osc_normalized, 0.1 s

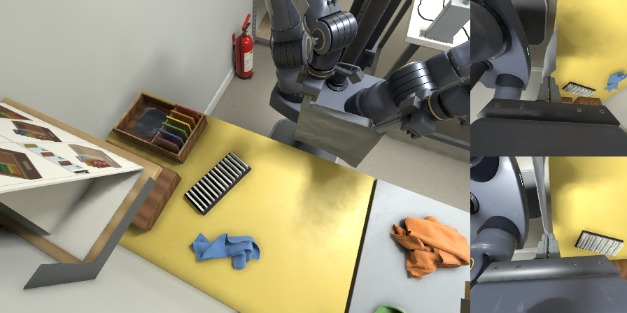R 271 -80 257, 0 0 -100, 100 1 0, 2. L 270 139 256, 1 -43 -90, 100 0 1, 2. Base. Camera 740 -70 801, -36 -21 -91, -43 90 -4

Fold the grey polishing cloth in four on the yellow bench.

[0.002, -0.003, -0.089, 0.000, 0.000, 0.000, 1.00, 0.000, 0.004, -0.091, 0.000, 0.000, 0.000, 0.94, 0.000, 0.000, 0.000]
